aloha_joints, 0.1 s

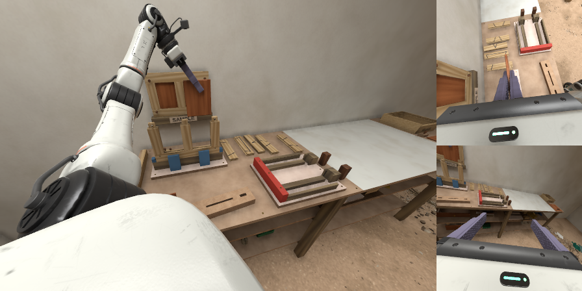R joints 13 59 50 121 -67 94 -22, 375 -335 419, 65 66 -38, 75 -64 18, 128. L joints 121 78 -65 50 -96 113 -43, 405 658 410, 52 -18 -84, -32 -95 0, 5. Torso joints 404. Base. Head 57 33. Camera 119 75 544, 46 70 -55, 84 -55 0
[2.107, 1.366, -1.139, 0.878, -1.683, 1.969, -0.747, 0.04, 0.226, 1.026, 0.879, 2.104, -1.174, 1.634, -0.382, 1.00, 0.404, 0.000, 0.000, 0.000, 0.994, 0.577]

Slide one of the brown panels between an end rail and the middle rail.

[2.073, 1.424, -1.131, 0.942, -1.628, 1.931, -0.732, 0.00, 0.226, 1.025, 0.879, 2.103, -1.174, 1.635, -0.382, 1.00, 0.404, 0.000, 0.000, 0.000, 0.994, 0.577]
